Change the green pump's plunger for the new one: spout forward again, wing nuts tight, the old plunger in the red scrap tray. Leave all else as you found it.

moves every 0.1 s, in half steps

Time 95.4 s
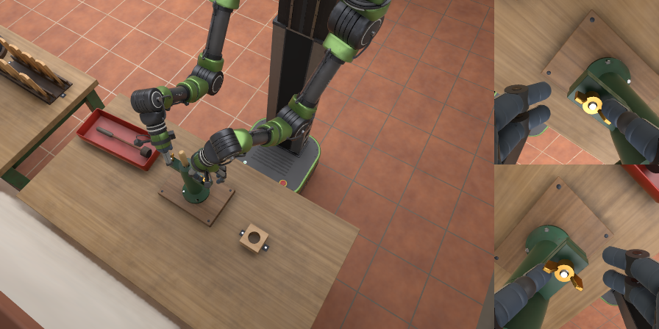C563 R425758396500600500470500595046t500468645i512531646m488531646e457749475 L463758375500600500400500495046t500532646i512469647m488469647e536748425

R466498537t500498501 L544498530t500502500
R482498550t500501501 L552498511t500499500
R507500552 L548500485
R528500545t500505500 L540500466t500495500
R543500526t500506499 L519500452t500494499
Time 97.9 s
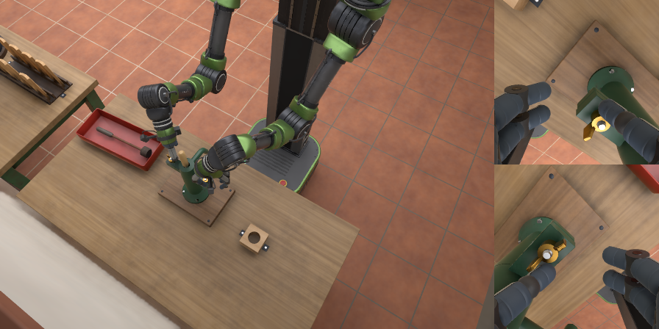C563 R430759399500600500470500595042t500472645i512531646m488531646e460752478 L465759370500600500400500496042t500529645i512469647m488469647e537747422

R458500475t500495501 L486500549t500504501
R450500500 L510500549t500504501
R454498521t500497501 L529498543
R468498540 L545498528
R488498550 L552498508
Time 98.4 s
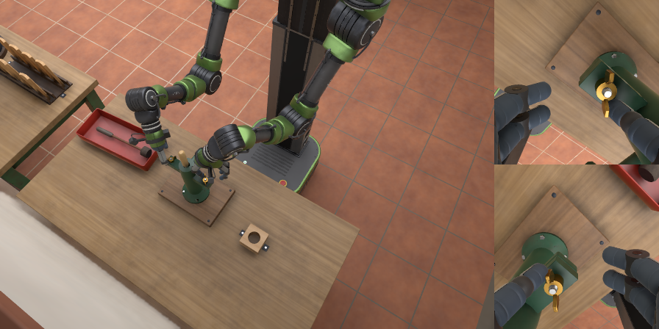C563 R421759399500600500470500595049t500465646i512531646m488531646e455750477 L467759378500600500400500496050t500536646i512469647m488469647e539750427

R512498551t500502499 L548500483t500497499
R529500543t500504499 L537500463t500495499
R545500525t500505499 L517500452t500494499
R552500503 L496500446t500495499
R549500477t500503499 L472500458
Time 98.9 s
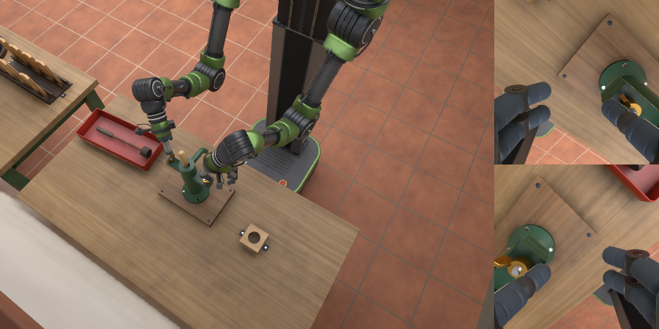C563 R426759407500600500471500596045t500469645i512531646m488531646e459753483 L472759372500600500400500496044t500530645i512469647m488469647e541750424

R537500460t500501500 L457500474
R518500456 L456500495t500502501
R503500463t500497501 L465500509t500504501
R497500479t500496501 L479498513t500505501
R497498490t500495501 Lt500505501
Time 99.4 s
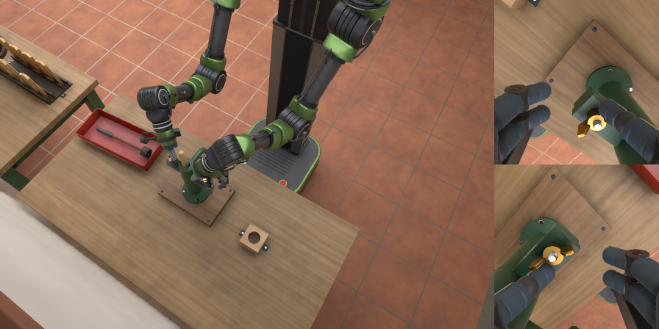C563 R430759399500600500470500595042t500471645i512531646m488531646e460752478 L465759369500600500400500496043t500529645i512469647m488469647e536747422

Lt500505501
Rt500496500
Lt500503500
Rt500497500
L500500503
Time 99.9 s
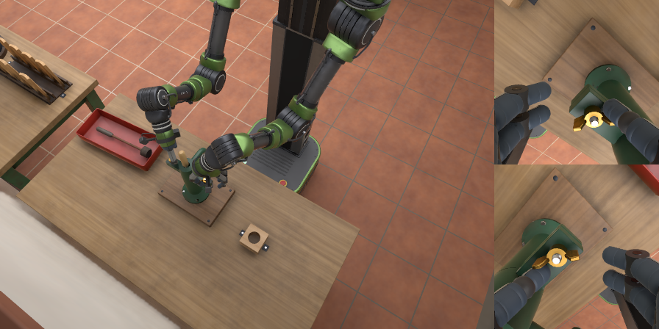C563 R430759398500600500470500595046t500468645i512531646m488531646e459751478 L464759370500600500400500495047t500533646i512469647m488469647e536747422

R497498497 L497500508
R494498492 L493500514
R487500488 L493498519
R481500487 L494498524t500500499
R478498493t500500501 L499498527
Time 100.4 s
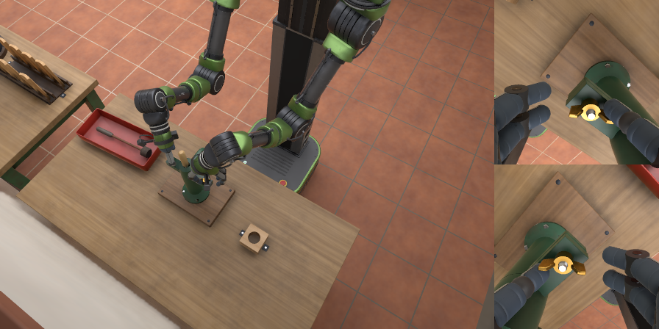C563 R428759396500600500470500595047t500467645i512531646m488531646e458750476 L463759372500600500400500495047t500533645i512469647m488469647e536747423

R475498498 L503498529
R474498506t500502500 L511498528
R476498512 L516498525t500499501
R480498517t500504499 L521498522t500498501
R484498521 L524498516t500497501
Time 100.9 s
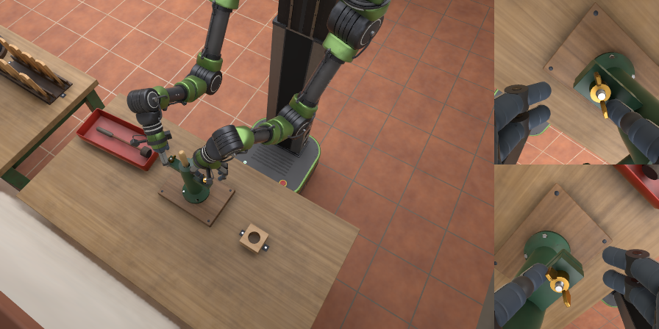C563 R423759397500600500470500595048t500466646i512531646m488531646e456749476 L465759377500600500400500495048t500535646i512469647m488469647e538749426

R488498523t500504499 L528500508t500496500
R494500526 L530500501
R498500525t500505499 L526500496t500494499
R501498523t500506499 L522500495t500492499
R503498516t500507499 L516500494t500491499
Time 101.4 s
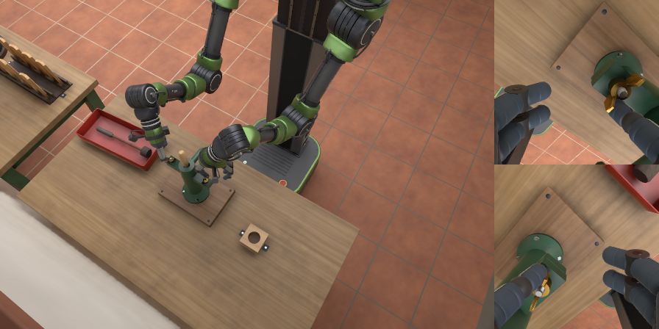C563 R421759401500600500470500595050t500464646i512531646m488531646e456751479 L469759378499600500400499496051t500537646i512469647m488469647e541751427

Rt500509499 Lt500490499
Rt500510499 Lt500489498
R505498506t500511499 Lt500488498
Rt500513498 Lt500487498
Lt500487498
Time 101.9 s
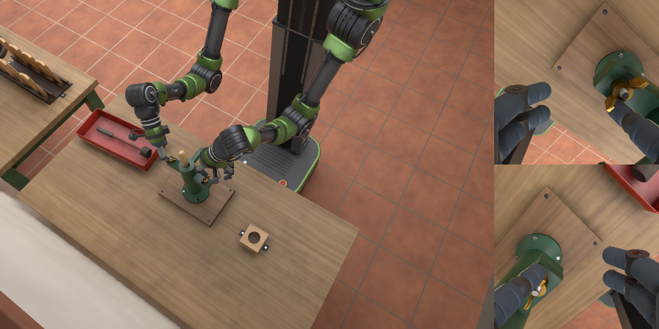C563 R421759402500600500470501595050t500464646i512531646m488531646e456751479 L469759378499600500400499497050t500536646i512469647m488469647e541751427

Rt500514498 Lt500486497
Rt500514498 Lt500485497
Rt500515497 Lt500485497
Lt500485497
Rt500515497 Lt500485497
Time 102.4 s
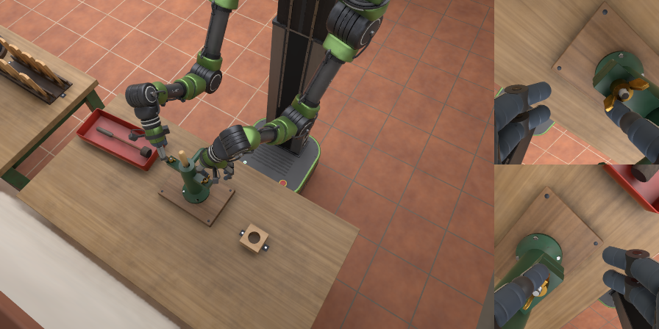C563 R421759402500600500470501596048t500466646i512531646m488531646e456751479 L469759378499600500400499497048t500534646i512469647m488469647e541751427

Lt500485497
Lt500485497
Rt500514497 Lt500485497
Rt500514497 Lt500484497
hold
